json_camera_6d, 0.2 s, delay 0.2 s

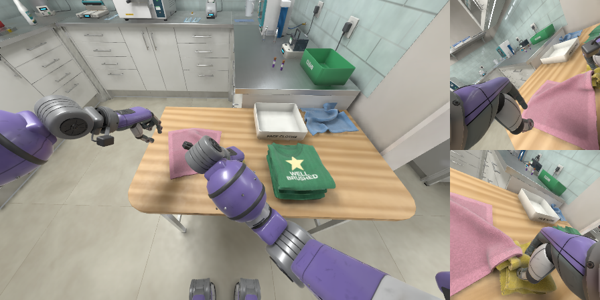R 15 67 555, 0 63 78, 70 -56 45, 11, tips 15 29 124, 15 65 125, 7 43 73, -10 40 65. L -237 -51 508, 11 47 88, -49 79 -36, 13, tips 15 -27 124, 16 -67 126, 6 -43 74, -10 -40 66. Base. Head 0 52. Camera 1309, 0 -62 -78
{"right": {"position": [0.015, 0.067, 0.555], "rotation": [-0.713, -0.547, 0.438, 0.701, -0.556, 0.447], "gripper": 0.011, "thumb": [0.015, 0.029, 0.124], "index": [0.015, 0.065, 0.125], "middle": [0.007, 0.043, 0.073], "ring": [-0.010, 0.040, 0.065]}, "left": {"position": [-0.237, -0.051, 0.508], "rotation": [0.865, 0.391, -0.315, -0.491, 0.791, -0.364], "gripper": 0.013, "thumb": [0.015, -0.027, 0.124], "index": [0.016, -0.067, 0.126], "middle": [0.006, -0.043, 0.074], "ring": [-0.010, -0.040, 0.066]}, "base": [0.000, 0.000, 0.000], "head": [-0.002, 0.902]}

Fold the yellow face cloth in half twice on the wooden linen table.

{"right": {"position": [0.015, 0.067, 0.556], "rotation": [-0.713, -0.546, 0.439, 0.701, -0.556, 0.448], "gripper": 0.019, "thumb": [0.015, 0.023, 0.124], "index": [0.015, 0.071, 0.125], "middle": [0.007, 0.043, 0.074], "ring": [-0.010, 0.041, 0.065]}, "left": {"position": [-0.237, -0.051, 0.508], "rotation": [0.865, 0.391, -0.315, -0.491, 0.791, -0.364], "gripper": 0.013, "thumb": [0.015, -0.027, 0.124], "index": [0.015, -0.066, 0.126], "middle": [0.006, -0.044, 0.074], "ring": [-0.010, -0.040, 0.066]}, "base": [0.000, 0.000, 0.000], "head": [-0.001, 0.902]}
